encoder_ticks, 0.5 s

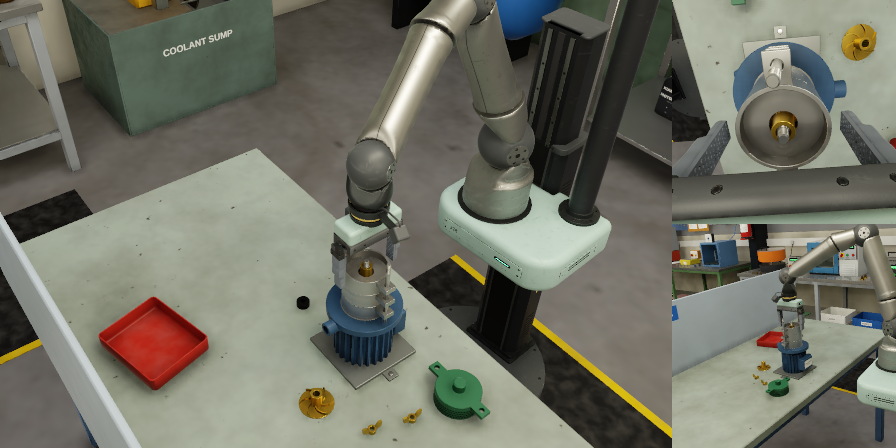R joints 24 19 39 107 -14 59 -66, 496 66 225, 0 0 -100, 100 -6 0, 106. Torso joints 462. Base. Camera 1121 710 1117, -49 -57 -66, -76 65 1
2320,2261,2488,3265,1894,2721,1296,106,462,0,0,2048

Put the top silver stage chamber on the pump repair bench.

2317,2267,2485,3272,1889,2709,1300,106,462,0,0,2048
